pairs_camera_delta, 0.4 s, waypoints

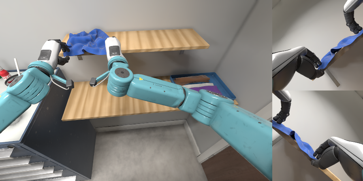R -96 -166 516, -13 -21 97, -9 -97 -22, 11, tips 15 32 125, 21 57 126, 4 58 125. L -284 -150 502, -4 -22 98, 3 98 22, 16, tips 15 -30 124, 21 -61 125, 5 -61 125. Base. Camera 614, 0 -67 -74

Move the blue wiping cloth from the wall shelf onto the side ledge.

R: position x=+0 y=-2 z=-1 grip=-11 thumb thumb_x=+0 thumb_y=+8 thumb_z=+0 index index_x=+0 index_y=-10 index_z=-1 middle middle_x=+0 middle_y=-8 middle_z=+0 | L: position x=+0 y=-2 z=+0 grip=-12 thumb thumb_x=+0 thumb_y=-6 thumb_z=+0 index index_x=+0 index_y=+6 index_z=+0 middle middle_x=-1 middle_y=+7 middle_z=+0 | base forward=+0 left=+0 turn_left=+0.0
